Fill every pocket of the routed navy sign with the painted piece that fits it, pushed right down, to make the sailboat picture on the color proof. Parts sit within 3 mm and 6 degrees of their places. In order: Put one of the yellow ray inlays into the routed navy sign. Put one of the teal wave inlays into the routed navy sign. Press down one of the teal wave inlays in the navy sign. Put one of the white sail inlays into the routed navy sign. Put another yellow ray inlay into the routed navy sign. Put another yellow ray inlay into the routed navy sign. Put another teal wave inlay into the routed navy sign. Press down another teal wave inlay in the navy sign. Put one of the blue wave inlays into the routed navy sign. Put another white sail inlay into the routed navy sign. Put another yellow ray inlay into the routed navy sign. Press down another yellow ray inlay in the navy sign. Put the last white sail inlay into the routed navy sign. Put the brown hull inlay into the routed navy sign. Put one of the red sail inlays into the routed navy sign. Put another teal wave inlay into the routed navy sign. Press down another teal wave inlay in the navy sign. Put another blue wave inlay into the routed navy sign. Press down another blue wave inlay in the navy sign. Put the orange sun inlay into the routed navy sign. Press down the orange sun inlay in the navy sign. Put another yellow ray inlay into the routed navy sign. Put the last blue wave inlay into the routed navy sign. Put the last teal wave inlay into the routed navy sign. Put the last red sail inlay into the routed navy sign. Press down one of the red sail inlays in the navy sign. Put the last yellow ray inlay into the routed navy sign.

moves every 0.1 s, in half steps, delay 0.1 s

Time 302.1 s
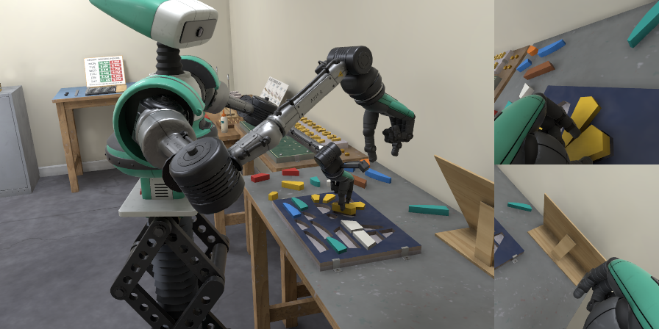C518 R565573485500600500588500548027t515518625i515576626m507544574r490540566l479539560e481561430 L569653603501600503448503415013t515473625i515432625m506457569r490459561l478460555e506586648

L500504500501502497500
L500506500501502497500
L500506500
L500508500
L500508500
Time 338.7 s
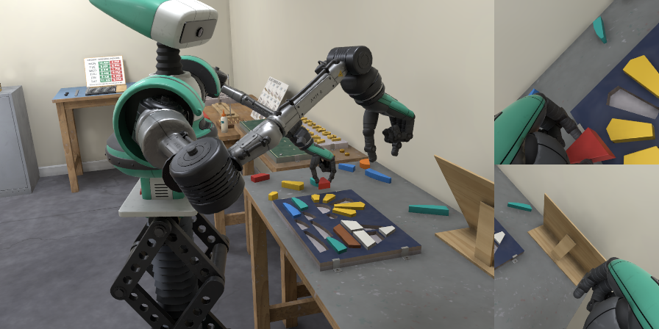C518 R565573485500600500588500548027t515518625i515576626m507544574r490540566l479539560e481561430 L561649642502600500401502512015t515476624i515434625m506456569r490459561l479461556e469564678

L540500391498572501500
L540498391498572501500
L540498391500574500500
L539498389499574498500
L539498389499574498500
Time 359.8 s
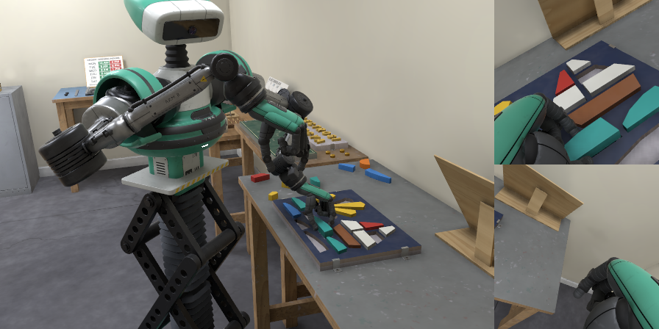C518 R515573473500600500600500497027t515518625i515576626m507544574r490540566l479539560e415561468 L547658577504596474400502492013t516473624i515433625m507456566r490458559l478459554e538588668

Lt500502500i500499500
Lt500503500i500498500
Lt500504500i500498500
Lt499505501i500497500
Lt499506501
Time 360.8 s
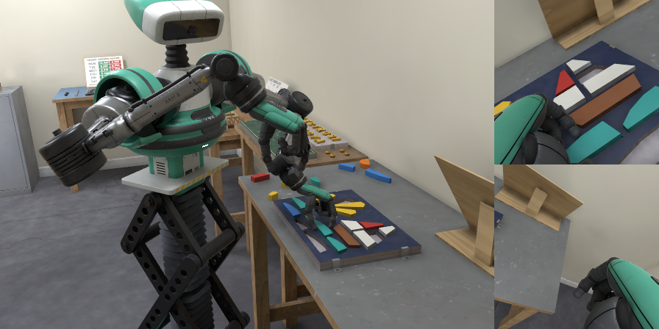C518 R515573473500600500600500497027t515518625i515576626m507544574r490540566l479539560e415561468 L547658577504596474400502492020t516477624i515429625m507456566r490458559l478459554e538588668

L500468500t500499500m500500503r500500502l500500502
L501488502t500498500i500499500m500500505r500501505l501502503
Lt499497500m500500506
Lt499497500i500503500m499500505r500501505l501501504
Lt499492500i500509500l500500503
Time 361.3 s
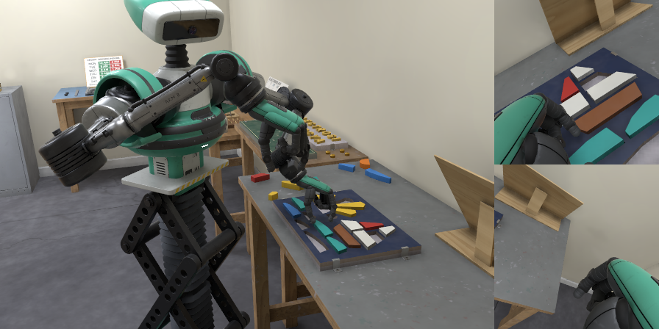C518 R515573473500600500600500497027t515518625i515576626m507544574r490540566l479539560e415561468 L547652577505596474400503492022t515479624i515428625m507457572r490459564l479461557e538586669

Lt500488500i501512500m500500502
Lt500489500i501512500
Lt500491500i500506500
Lt500496500i500504500
Lt500500499
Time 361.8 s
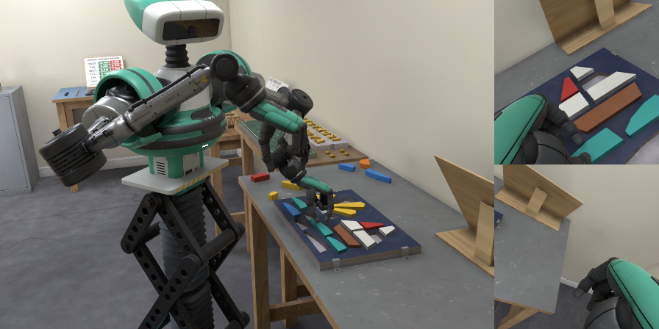C518 R515573473500600500600500497027t515518625i515576626m507544574r490540566l479539560e415561468 L547652577505596474400503492001t515466624i516442626m507457574r490460566l479461560e538586669

Lt500496498i501507498m500500498r500500498l500500498
L500502500t500499500i500501500m499500500r501500500l501500500
L500510500t500499501i500499500
L500518500m500500501r500500501l500500501
L500518500
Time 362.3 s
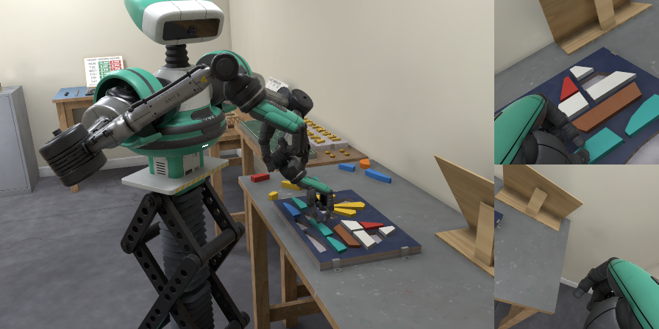C518 R515573473500600500600500497027t515518625i515576626m507544574r490540566l479539560e415561468 L547654577504596474400502492000t515464624i516444625m506457574r491460566l479461559e538587669

L500512500e503498496
hold
hold
hold
hold
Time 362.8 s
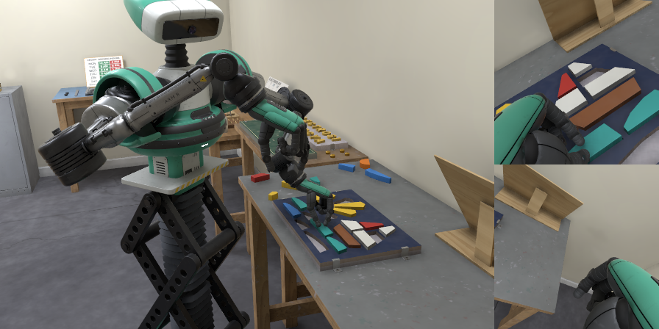C518 R515573473500600500600500497027t515518625i515576626m507544574r490540566l479539560e415561468 L546655577504596474400502492000t515463624i516443625m506457574r490460566l478461560e538587668

L504480505
L510460515500498500500t500504500i500497500
L528464549502494499500t500509500i499491500
L548482584504492500500t500514500i499486500
L557494603507492501500t500512500i499487500
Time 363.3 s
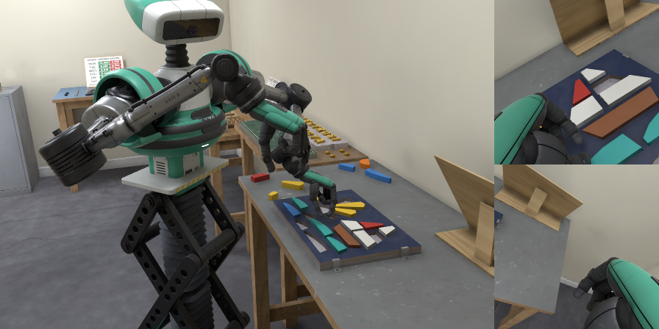C518 R515573473500600500600500497027t515518625i515576626m507544574r490540566l479539560e415561468 L553649587505597476401503488010t515471624i516436625m506457574r490460566l478461560e536579677

L563498610507490501500
L564498611507488501500
L564498611507490501500
L563498610507490501500
L563498610507488501500
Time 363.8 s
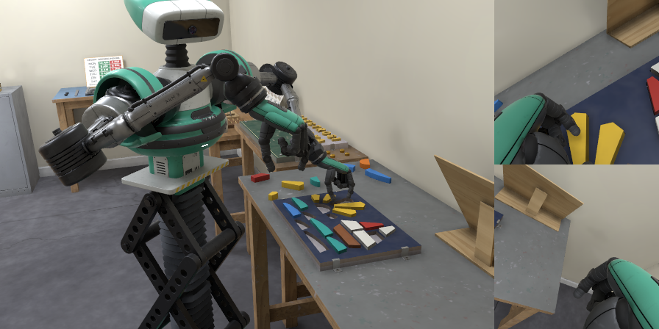C518 R515573473500600500600500497027t515518625i515576626m507544574r490540566l479539560e415561468 L568649614506598482402503481022t515479624i515428625m506457574r490460566l478461560e527565691

L564498611507488501500
L564500611508490503500
L563498610508490503500
L563498610507490501500e478484513
L563498610507490501500
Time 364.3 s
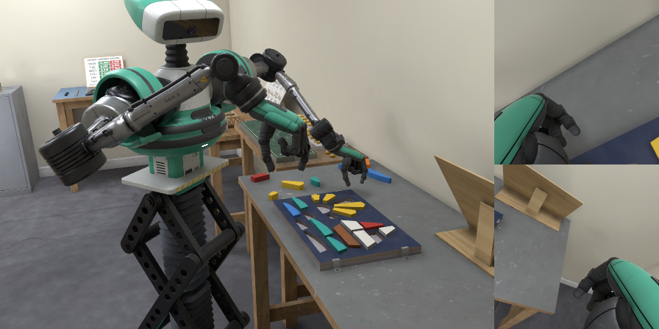C518 R515573473500600500600500497027t515518625i515576626m507544574r490540566l479539560e415561468 L586649644506599490404502471022t515479624i515428625m506457574r490460566l478461560e518553698

L563498610507488501500
L563498610507488501500
L563500610507490501500
L563500610508490503500
L562500608506490504500
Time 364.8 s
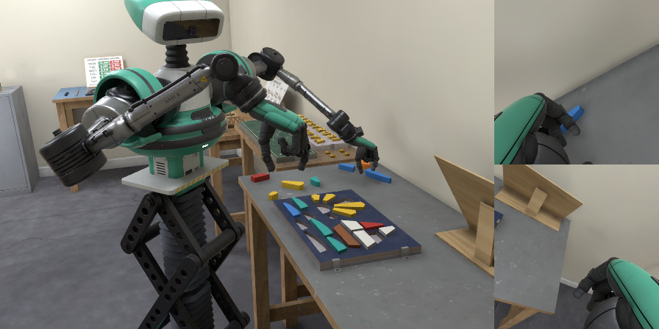C518 R515573473500600500600500497027t515518625i515576626m507544574r490540566l479539560e415561468 L605649678504600498408503461022t515479624i515428625m506457574r490460566l478461560e517553698

L558504601505490502500
L551512586507490501500
L531526554
L513534522
L503524505
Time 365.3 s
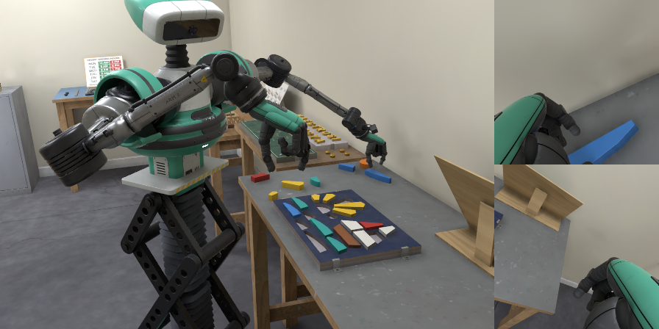C518 R515573473500600500600500497027t515518625i515576626m507544574r490540566l479539560e415561468 L617654696502600501410502456022t515479624i515427625m506457574r490460566l478461560e523560695

hold
hold
L499500498
hold
hold
hold
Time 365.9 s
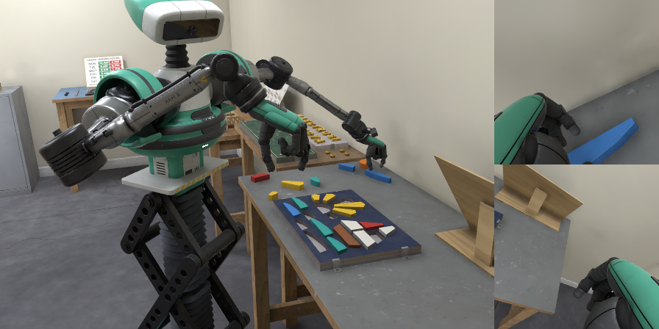C518 R515573473500600500600500497027t515518625i515576626m507544574r490540566l479539560e415561468 L617656696503600502410503456022t515479624i515427625m506457574r490460566l478461560e523560694

L501500497
hold
hold
hold
L500512500
L498526501t500498500i500502500
